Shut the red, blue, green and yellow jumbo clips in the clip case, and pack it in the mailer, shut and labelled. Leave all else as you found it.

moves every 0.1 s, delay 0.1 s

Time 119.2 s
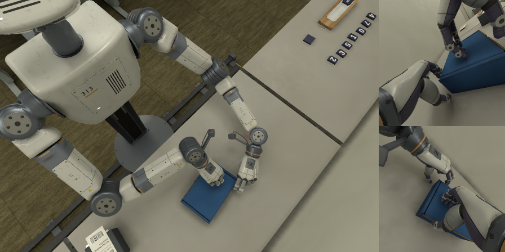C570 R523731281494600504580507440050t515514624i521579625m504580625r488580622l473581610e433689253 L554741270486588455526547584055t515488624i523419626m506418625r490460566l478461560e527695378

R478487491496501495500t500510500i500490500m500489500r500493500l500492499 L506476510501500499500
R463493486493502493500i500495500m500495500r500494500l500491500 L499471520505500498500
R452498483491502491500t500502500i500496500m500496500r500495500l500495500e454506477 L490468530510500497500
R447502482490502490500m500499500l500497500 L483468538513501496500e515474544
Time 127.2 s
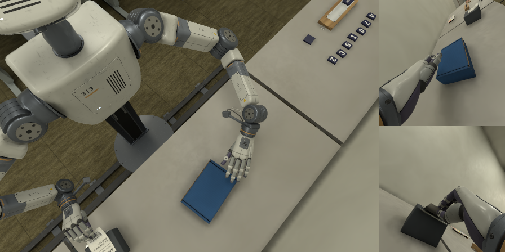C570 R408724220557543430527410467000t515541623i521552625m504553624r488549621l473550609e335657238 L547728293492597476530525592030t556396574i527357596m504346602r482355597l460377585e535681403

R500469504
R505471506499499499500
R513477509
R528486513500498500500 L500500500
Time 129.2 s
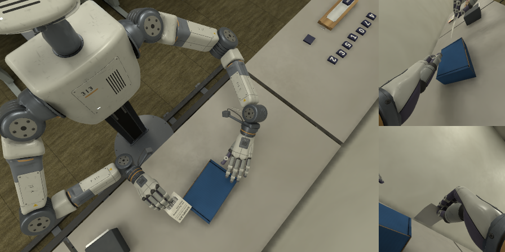C570 R485711251569542441532409473000t515541624i521552625m504553625r488549621l473550609e378692239 L547728293493597477530525592030t556396574i527357596m504346602r482355597l460377585e535681403

R551500519500496500500t501508497m501497498e544513512
R551500519500497500500e545511514
R549500519500497500500e543508514
R540500515500497500500
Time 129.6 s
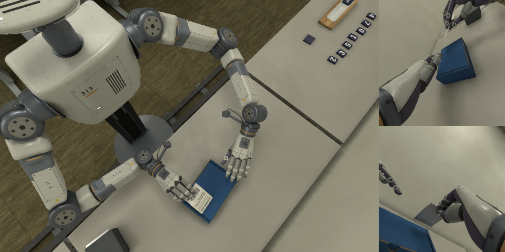C570 R505711259572542444533409474000t515541624i521552625m504553625r488549621l473550609e396698244 L547728293493597477530525592030t556396574i527357596m504346602r482355597l460377585e535681403

R529500511
R515500505
R505500502500499500500
hold
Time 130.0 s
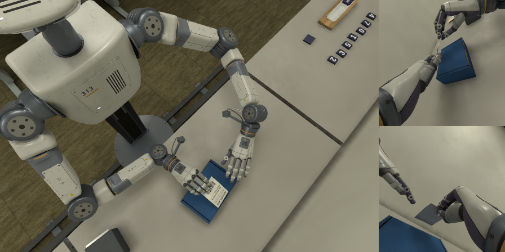C570 R518711264573542446534409475000t515541624i521552625m504553625r488549621l473550609e407700249 L547728293493597476530525592030t556396574i527357596m504346602r482355597l460377585e535681403

hold
hold
R500505500
R500511500
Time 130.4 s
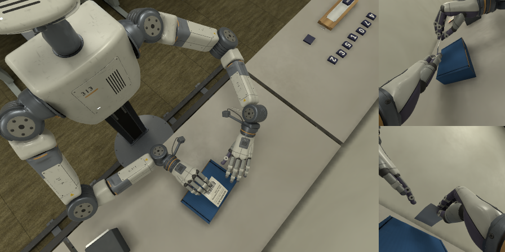C570 R518711264573542447534409475000t515541624i521552625m504553625r488549621l473550609e407700248 L547728293493597476530525592030t556396574i527357596m504346602r482355597l460377585e535681403

R500516500
R499517500 L499501499
R498516501 L496506495
R497514503 L491511490
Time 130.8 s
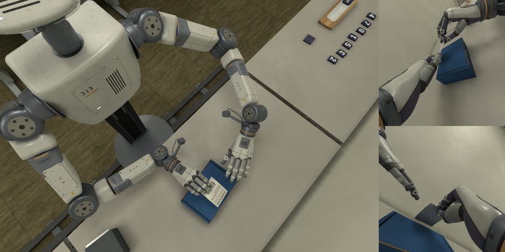C570 R518716264573542447534409476000t515541624i521552625m504553625r488549621l473550609e407701250 L547728293493597476530525592030t556396574i527357596m504346602r482355597l460377585e535681403

R496513503e500501502 L486517485
R494512504 L483520483
R493512504 L483521484
R493512506 L486519487
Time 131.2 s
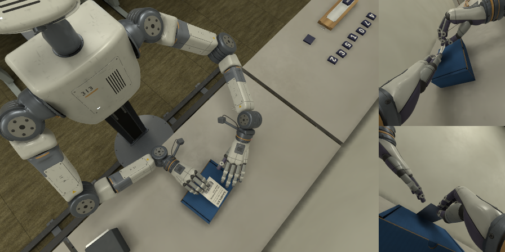C570 R516722265573542447534409475000t515541624i521552625m504553625r488549621l473550609e406702252 L541735287492597477530525592030t556396574i527357596m504346602r482355597l460377585e533686397

R494512506 L490517491
R494512505 L492515495
R495510503 L495513497
R496508502 L497512498
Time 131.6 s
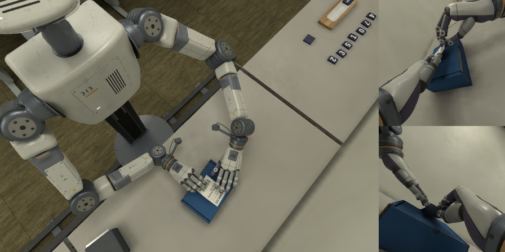C570 R514727267573542447534409475000t515541624i521552625m504553625r488549621l473550609e405704253 L538741284492597477530525592030t556396574i527357596m504346602r482355597l460377585e531689394

L498512499
L499511500
L500510500i500501501
L500509501i500501502m500502502
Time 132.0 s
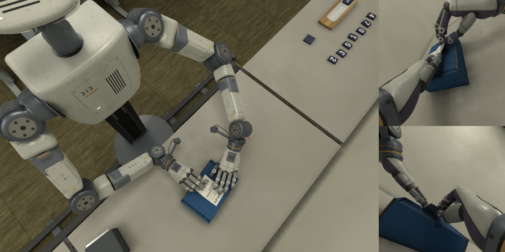C570 R513729268573542447534409475000t515541624i521552625m504553625r488549621l473550609e404704254 L537745283493597476530525592031t556396574i527356595m504345600r482355597l460377585e530691393

L500508501i500501502m500503504
Li500501502r500502502
Li500503504m500505506
Li500504505m499504505r500503504
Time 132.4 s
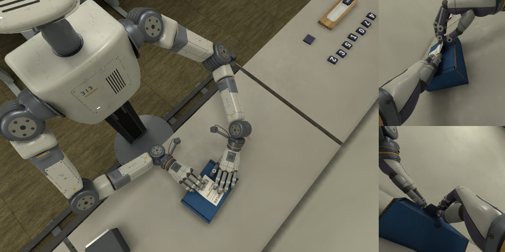C570 R513729268573542447534409475000t515541624i521552625m504553625r488549621l473550609e404704254 L537747283492596474529527592033t556396574i527354593m505343598r483353595l460377585e529691394

Li500505506m499505505
Rt501504499i499497499m500498499 Lm499505506
R500499500t499500500i500499500m500500501 Lm499507507r499503503
R500498500t500498500i500502500m500502500r500502500l500502500
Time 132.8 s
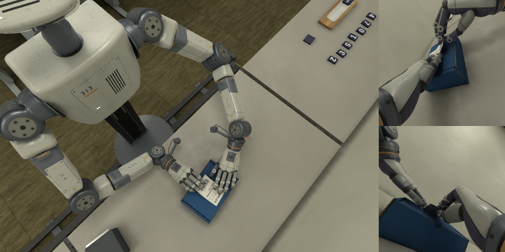C570 R513728268573542447534409475000t515541624i521552625m504553625r488549621l473550609e404704254 L537746283492596473529528591032t556396574i526355595m505344599r483354596l460377585e529692394

R501497500t500496500i500504500m500505500r500505500l500505500 L500506501i501505506m499507508r499503503
R501497500t500490500i500512500m500511500r500511500l500515501 Lm499506507
R500497500t500487499i500513500m500511500r500515500l499514500 Lr500503504
R500498500t500489499i500509500l500508499 Li501505506m499507508
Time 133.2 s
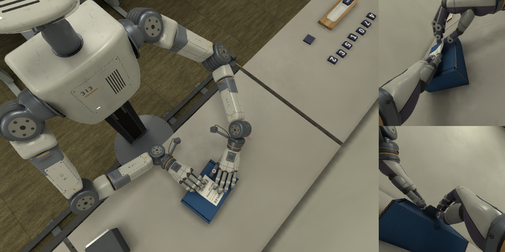C570 R513728268573542447534409475009t515534625i521557625m504559625r488555621l473556610e404704254 L537746283492596473530528591031t556396574i527355596m504345600r482355597l460377585e529692394

Rt500493499l500507499
Rr500503500l500505500 Lr499502503
Li500506506m499507508r499502502
Rt500501500 Li500507506m499508508
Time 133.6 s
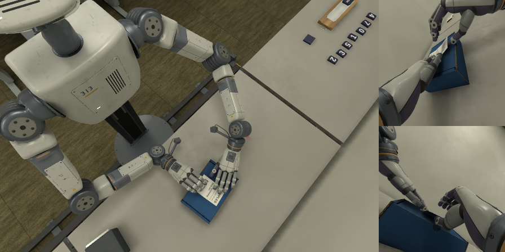C570 R513727268573542446534409476029t515522624i521566625m504566625r488566621l472568609e404704254 L537746283492596473530528591030t556396574i527356597m504346601r482355598l460377585e529692394

Rt500503500 Li500506505
Rt500504500 Li500504504
Rt500504500 Lr500502502
R500500500t500504500
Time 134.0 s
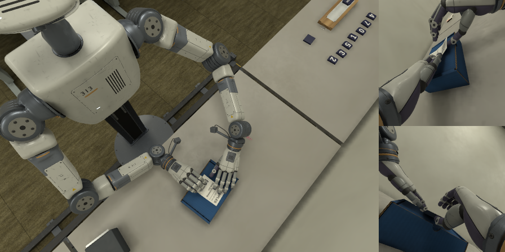C570 R513727268573542447534409476028t515523624i521566625m504566625r488567621l472569609e404704254 L537746283492596473529528591029t556396574i527358598m504347602r482356598l460377585e529692393

R500500500 Lr500502502
Rt500503500 Lm499507508
hold
Lr500502502
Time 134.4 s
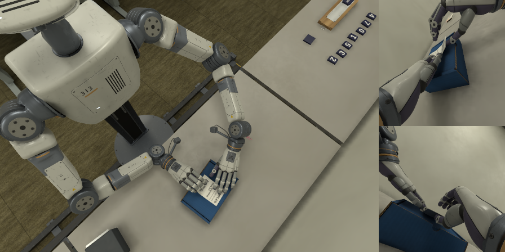C570 R513727268573542447534409476024t515527624i521566625m504566625r488567621l472569609e404704254 L537746283492596473529528591030t556396574i527357597m504346601r482355598l460377585e529692393

Rt500501500 Li500503503
R499501500t500499500 Lr500502502
R498500502t500499500 Lm500508508
R496500503
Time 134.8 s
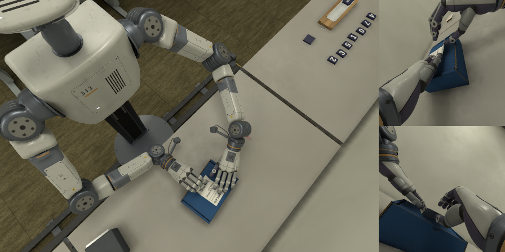C570 R512727268573542447534409475023t515528624i521566625m504566625r488567621l472569609e404704254 L537746283492596473529528591030t556396574i527358598m504346601r482355597l460377585e529692393

R496500503
R496501503 Lm500508509
R496500503
R496500503
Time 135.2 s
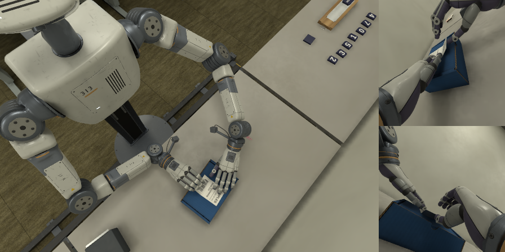C570 R511727269573542447534409475024t515527624i521566625m504566625r488567621l472569609e403705254 L537746283492596473529528591029t556396574i527358598m504346601r482355597l460377585e529692393

R496501503
R496501503
R496500503
R496500503 Li500502503r501502502
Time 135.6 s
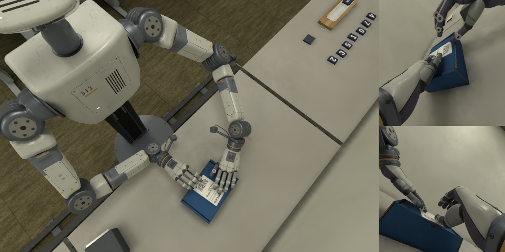C570 R508727271573542447534409475024t515527624i521566625m504566625r488567621l472569609e401705254 L537746283492596473529528591029t556396574i527358598m504346602r482356598l460377585e529692393

R496501503 Lm500509508
R496501503e499499498 Li500502502
R497500502 Li500501502m499508508r500502503
R499500501 Lm499509508
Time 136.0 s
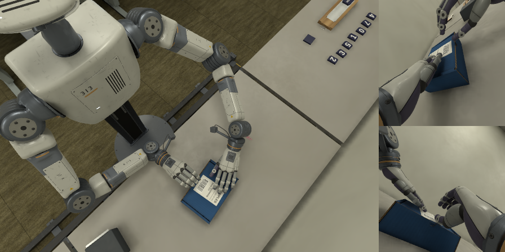C570 R507727272573542447534409475024t515527624i521566625m504566625r488567621l472569609e400705254 L537746283492596473529528591029t556396574i527357598m504346601r483356598l460377585e529692393

Lm499509509r500501502
hold
Li500501501m500508508r500501501
Lm500508509r500503503
Li500501500
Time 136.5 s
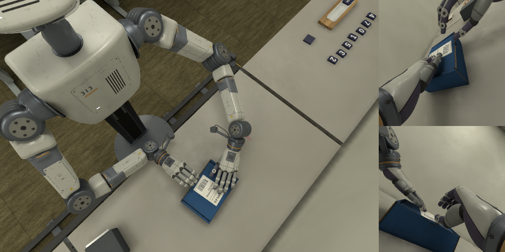C570 R506726273573542447534409476024t515527624i521566625m504566625r488567621l472569609e400705254 L537746283492596473529528591030t556396574i527357597m504346601r483355597l460377585e529692394

R501501499 Lm500510510r500502502
Lm500509510
Li500501501
Li500502502m500510510
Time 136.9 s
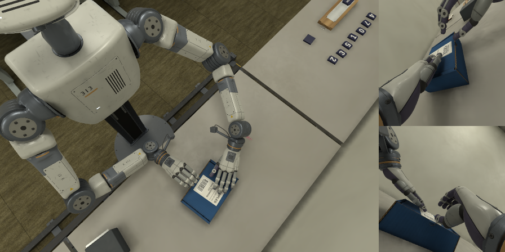C570 R506727273573542447534409475024t515527624i521566625m504566625r488567621l472569609e400705254 L537746283492596473529528591030t556396574i527357597m504346601r483355597l460377585e529692394

R501501499 Lm500510510
hold
R500499498t500494500i500507500m500506500r500506500l500506500 Li500502503
R492493493t500482500i500519500m500518500r500514501l500518500
R482485486t500472500i500529500m500527500r500524501l498526497 L500505501i500501502
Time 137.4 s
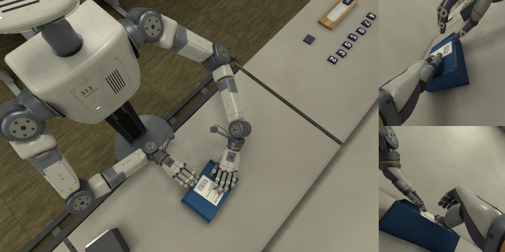C570 R506726272573542447534409475032t515523624i521570625m504570625r488571621l472573610e400705254 L537746283492596473529528591029t556396574i527357598m504346602r483355597l460377585e529692394

R473479477501498502500t500470499i500529499m500532500r500531500l499525494 L499494501i499501501
R468476469502496504500t500478498i500518499r500524499l501517493e461472465 L499483501504499499500i499500500m499510510
R466477462504493506500e455461459 L499481500i500499499r499500500
R467479459505491508500i500504499l501503498e451453461 L497486496i500499498m500502502r500499499
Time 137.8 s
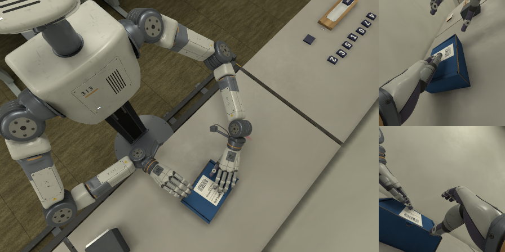C570 R495718262574546450539411475096t515490623i521603625m504605626r488604622l472603603e389698244 L537742283493597475529526592025t556396574i526358598m504355610r483357599l460377585e530690394

R467479457505490509500r500502500e448446465 L488495486m500493493r500499498
R468479457505490509500e449442473 L481502477501500500500i500499499m501492492r500499499
R468481456505490509500e448440481 L483512481m501493493
R469482457505491509500e451442490 L492518490
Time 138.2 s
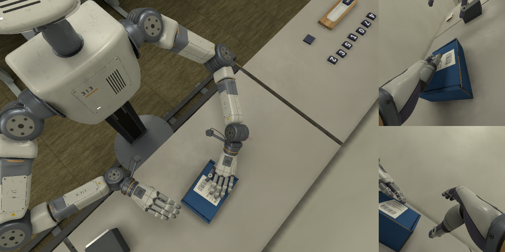C570 R482710245573558464553419475096t515488623i521606624m504606625r488607622l472604602e368677229 L531741277493597477529524593029t556396574i526356596m504349604r482355597l460377585e531690391

R474484465504493507500 L498519498
R481487475503495505500 L500515500
R490494487502497503500
L500503501m499503503r500501501
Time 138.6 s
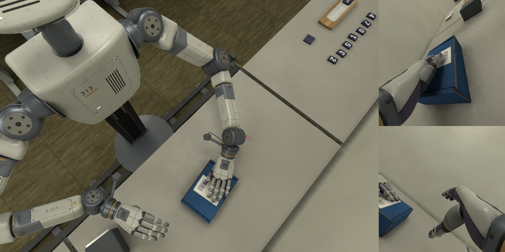C570 R472704233570567474562425477096t515488623i521606624m504606625r488607622l472604602e352658227 L530746275493597475529526592032t556396574i526355596m505344599r482354596l460377585e529693387

L500492500i501501501
R501501499 L500483501m499504504r500502502
R500500500 L498481502
L493486506m500500501
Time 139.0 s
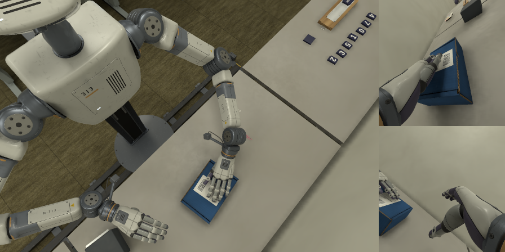C570 R472704232570567475563426477096t515488623i521606624m504606625r488607622l472604602e350657227 L530742276493597476529525593029t556396574i527356597m504347602r482355598l460377585e529692388

L479494515m500499499
L467503523i499500500
L472512520
L485518511
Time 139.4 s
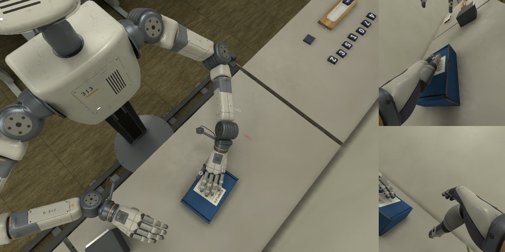C570 R472704232570567475563426477096t515488623i521606624m504606625r488607622l472604602e350657227 L520742283493597477529524593030t556396574i527356597m504347602r482356598l460377585e528692396

L496519503
L499516500
L500508500
L500502501m500501502
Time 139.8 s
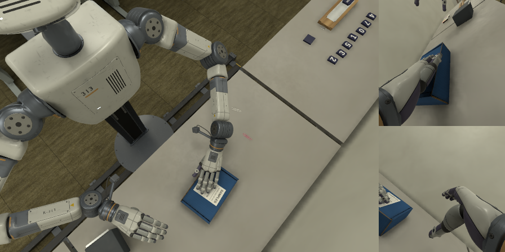C570 R472704232570567475563426477096t515488623i521606624m504606625r488607622l472604602e350656227 L519747283493597475529526592031t556396574i526356596m504344599r482354596l460377585e526693397

L500491501i501501501
L500481500502500500500m501503504
L502480501
L504486505m500501501
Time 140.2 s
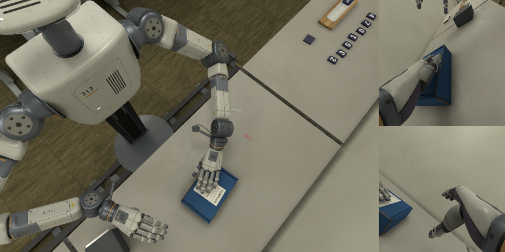C570 R472704232570567475563426477096t515488623i521606624m504606625r488607622l472604602e350657227 L519742283493597476529525593030t556396574i527357597m504346602r482355598l460377585e527692398

L512495516
L518502525
L516512522
L508519511e499498507
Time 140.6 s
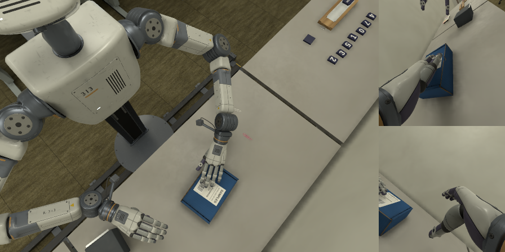C570 R472704232570567475563426477096t515488623i521606624m504606625r488607622l472604602e350657227 L524741291493597477529524593029t556396574i527357597m504347602r482356598l460377585e529689403

L502520503
L500516500
hold
L500502501
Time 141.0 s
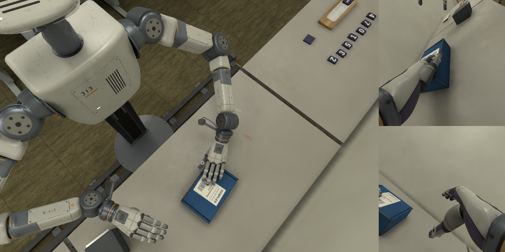C570 R472704232570567475563426477096t515488623i521606624m504606625r488607622l472604602e350656227 L525747292493597475528526592031t556396574i527356596m504344599r482354596l460377585e528689404

L500490500i500501501
L500480500m500503504
L500482499
L500492500m500501500
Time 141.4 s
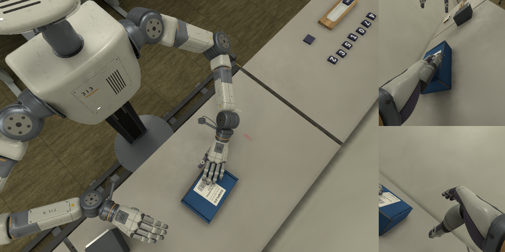C570 R472704232570567475563426477096t515488623i521606624m504606625r488607622l472604602e350657227 L525742292493597476529525593029t556396574i527357597m504347602r482355597l460377585e529688405

Lm500500499
hold
L500500500
L501496501499499500500
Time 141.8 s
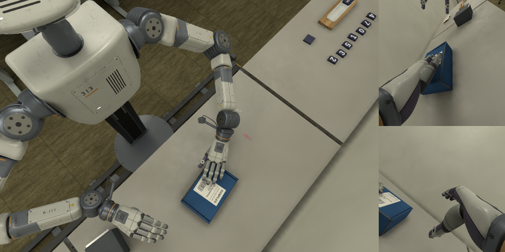C570 R472704232570567475563426477096t515488623i521606624m504606625r488607622l472604602e350656227 L525741292493597477529524593029t556396574i527357597m504347602r482356598l460377585e529687405

L502488505496496501500
L506481511494493502500
L512477521492492502500
L518475529491491502500
